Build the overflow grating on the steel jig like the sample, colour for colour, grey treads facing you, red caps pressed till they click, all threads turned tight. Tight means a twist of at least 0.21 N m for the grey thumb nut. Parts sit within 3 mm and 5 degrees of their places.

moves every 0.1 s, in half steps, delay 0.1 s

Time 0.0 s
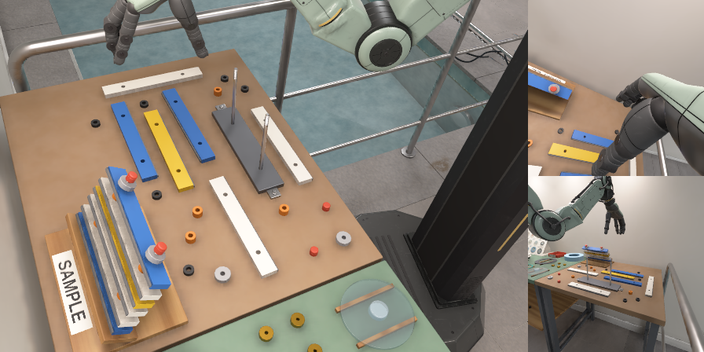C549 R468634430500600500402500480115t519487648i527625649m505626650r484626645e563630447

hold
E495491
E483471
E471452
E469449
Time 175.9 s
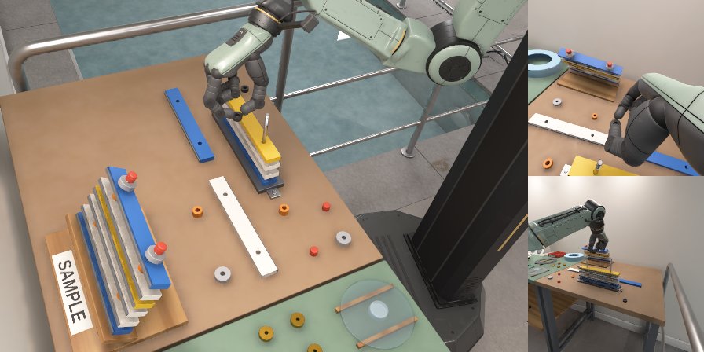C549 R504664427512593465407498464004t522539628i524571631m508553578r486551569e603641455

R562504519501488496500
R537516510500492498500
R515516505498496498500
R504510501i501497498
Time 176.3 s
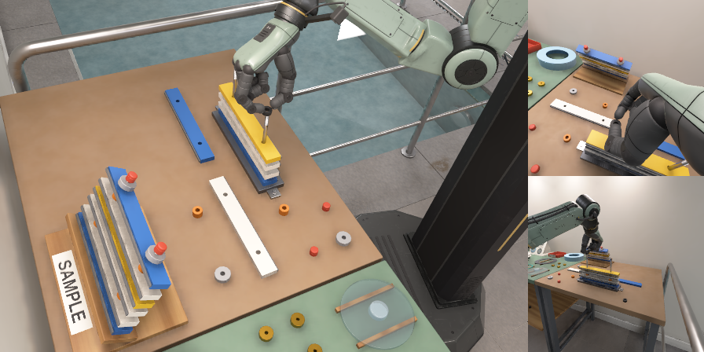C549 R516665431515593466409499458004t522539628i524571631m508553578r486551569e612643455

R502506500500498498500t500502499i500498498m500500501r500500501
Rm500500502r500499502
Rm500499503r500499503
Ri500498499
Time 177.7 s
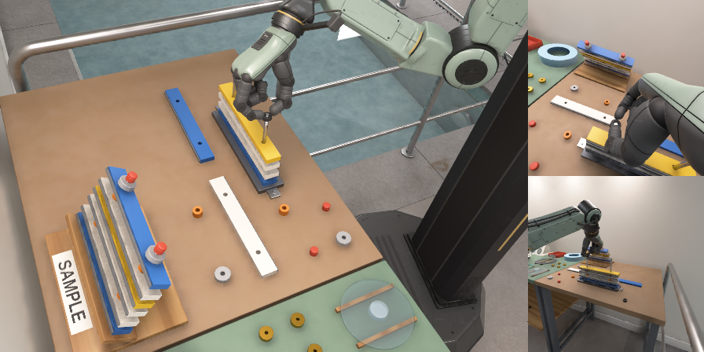C549 R515669430516593466410500457005t522538629i524570630m508552581r486550572e612643455

R498564500t501505499m500501500
R498562500t500505499r500500499
R498554498i500498500m500500499
R498536498t500503499i500498499m500500498
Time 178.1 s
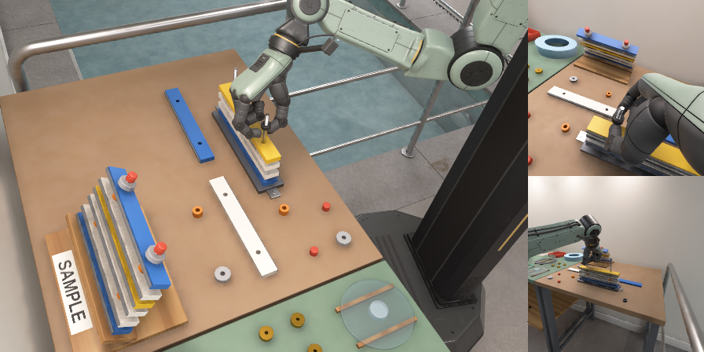C549 R515682430517593466410500456002t523540628i524570630m508553581r486550572e615643455

R500520498m500500498r500501498
R500508500m500501498
Rt500504499i500499500
Ri500499500m500500499
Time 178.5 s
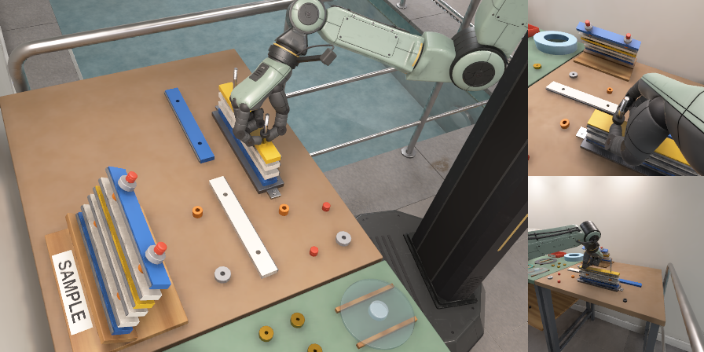C549 R515686430516593466410500457001t523541628i525568629m508553579r486551570e616643455

hold
hold
Rr500500499
hold
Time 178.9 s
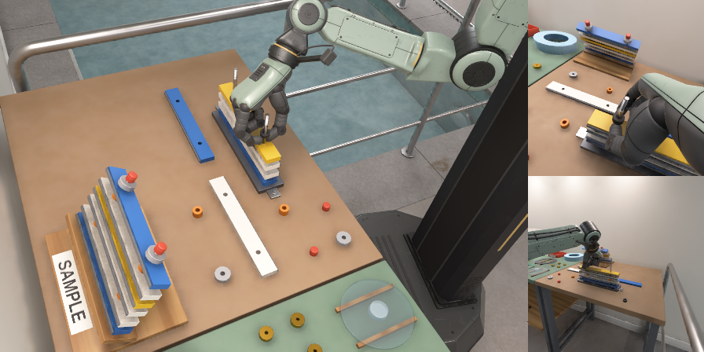C549 R515686430516593466410500457000t522541628i525567629m508553578r486551570e616643455

R498500500
hold
hold
hold
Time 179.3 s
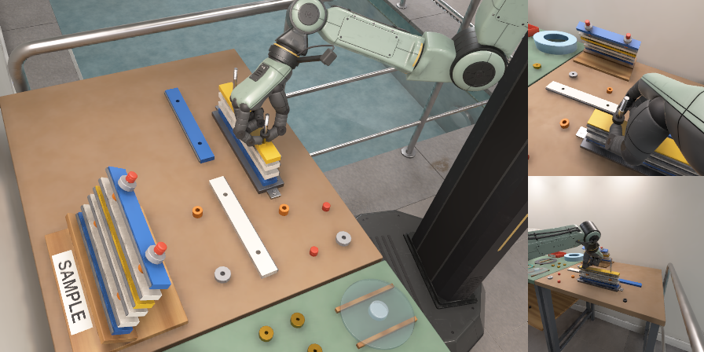C549 R515686430516593466410500457000t522542628i525567629m508553578r486551569e616643455

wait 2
Rt500499500i499504501m500500502r500499503
Rt500493501i498511502r500498507
Rt500490502i498514501m500499509r500497508
R500500500t500490502i499511500m500500507r500499507
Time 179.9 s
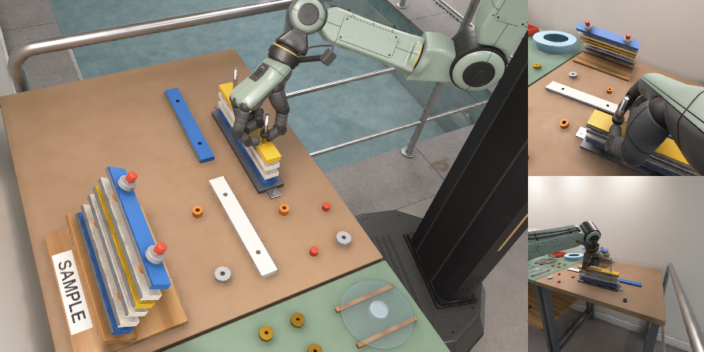C549 R515686430516593466410500457007t522538628i524574630m508553580r486549574e616643455

Rt500491503m500500507r500500505
Rt500493500m500500504
Rr500500501
hold
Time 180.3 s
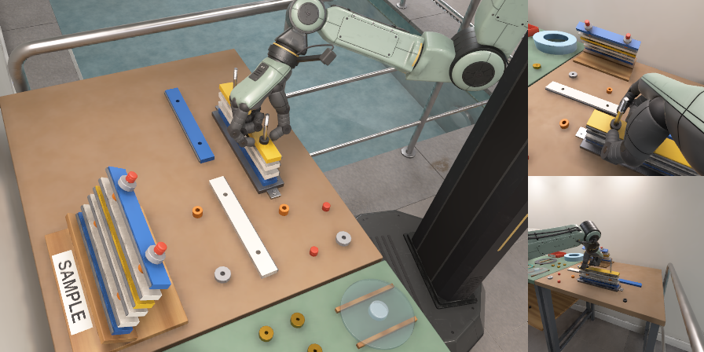C549 R515686430516593466410500457020t523528630i523583630m508552589r486548580e616643455

Rt500501499
Rt500503500
hold
hold
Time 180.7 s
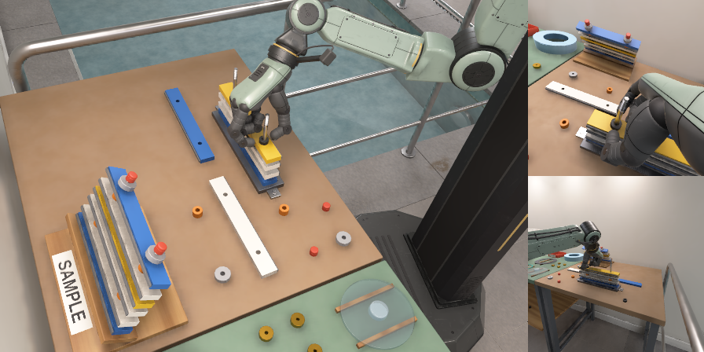C549 R515686430516593466410500457020t522529629i523583630m508552590r486548580e616643455

R500490500i500499501
R501478504t500501499i500499500
R500462518t500503499i500497499m500500497r500500497
R503450535502502500500t499500500i500499500m499500500r501500500
